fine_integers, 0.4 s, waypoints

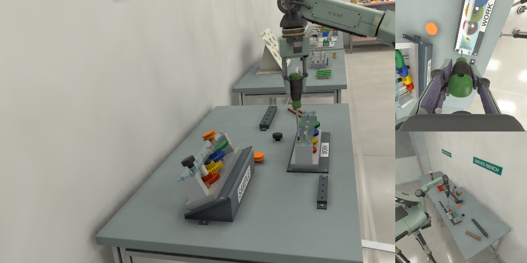R 676 128 271, 0 1 -100, -100 7 0, 33. Base. Camera 915 1337 568, 5 -95 -32, -99 -2 -11
67647,12825,27060,-21427,22936,98,3273,0,0,0

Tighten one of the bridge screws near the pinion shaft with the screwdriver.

67575,12759,26840,-19098,24953,-28,29,-41,43,-2
